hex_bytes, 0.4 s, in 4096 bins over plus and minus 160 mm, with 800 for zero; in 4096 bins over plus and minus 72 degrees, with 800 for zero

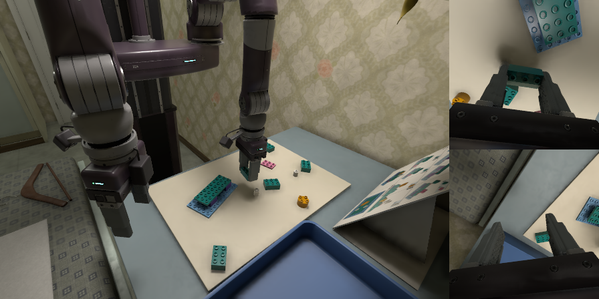R -157 297 265, 0 100 0, 10 0 99, 64. L 79 410 531, 1 100 -1, -41 1 91, 47. Base. Camera 1269, 1 53 85, 100 -1 0

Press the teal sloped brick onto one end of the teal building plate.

8067FD80180080080051BADF9AB8607FB7FC5059BE800800800
